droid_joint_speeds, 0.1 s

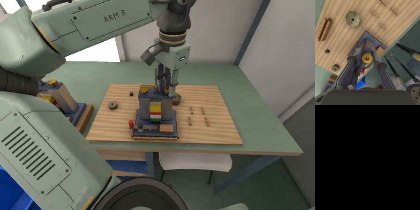R joints -42 118 59 114 -128 -103 -12, 540 -157 180, 1 0 -100, -95 -30 -1, 26. Torso joints 605. Base. Head -17 47. Camera 232 -24 454, 65 -20 -73, -30 -95 0

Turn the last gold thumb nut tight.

[0.30, -0.47, -0.22, 0.02, 0.27, -0.42, 1.47, 0.81, 0.003, 0.000, 0.000, 0.00, 0.00, 0.00]
